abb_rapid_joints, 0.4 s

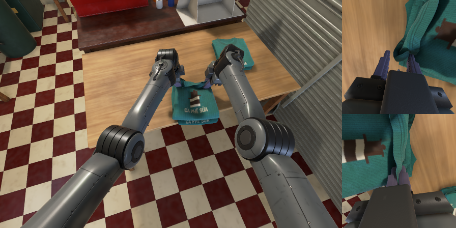R joints 70 -11 17 16 23 -77 -121, 736 -123 841, 10 26 -96, 98 16 15, 7. L joints 60 -18 2 29 12 -69 -82, 752 17 843, 32 -19 -93, -94 -16 -29, 41. Torso joints 357. Base. Head 5 62. Camera 224 6 1472, 47 4 -88, 8 -100 0
T_ROB_R: MoveAbsJ [69.9,-10.5,17.4,15.6,23.2,-76.7,-120.8], vmax, fine, tool0;
T_ROB_R: g_MoveTo 7.0;
T_ROB_L: MoveAbsJ [60.4,-18.4,2.3,28.8,12.1,-69.0,-81.7], vmax, fine, tool0;
T_ROB_L: g_MoveTo 41.4;
Set_torso [357.3];
Set_base [0.0,0.0,0.0];
Set_head [4.9,61.9];

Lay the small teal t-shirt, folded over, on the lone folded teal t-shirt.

T_ROB_R: MoveAbsJ [69.9,-10.5,17.4,15.6,23.2,-76.8,-120.8], vmax, fine, tool0;
T_ROB_R: g_MoveTo 6.2;
T_ROB_L: MoveAbsJ [59.6,-18.4,0.8,29.4,11.8,-64.5,-81.6], vmax, fine, tool0;
